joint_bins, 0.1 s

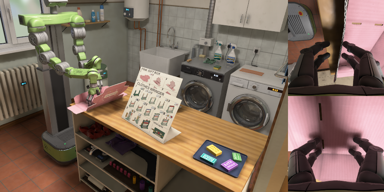R joints -13 25 30 43 41 -120 -36, 604 -74 867, 2 0 -100, 0 100 0, 85, tips 19 -48 147, 18 52 146, -18 44 146, -18 -51 146. L joints -15 -8 37 90 61 -140 -111, 473 59 906, 13 -16 -98, 99 -4 14, 32, tips 18 24 147, 18 -24 147, -18 -24 147, -18 24 147. Torso joints 746. Base. Camera 1943 -1141 1739, -56 71 -43, 78 63 4

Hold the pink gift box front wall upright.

128 128 128 128 128 128 128 166 128 128 128 128 128 128 128 128 128 128 128 128 128 128 128 128 128 128 128 62 128 127 128 128 129 128 128 129 128 128 127 128 128 128 128 128
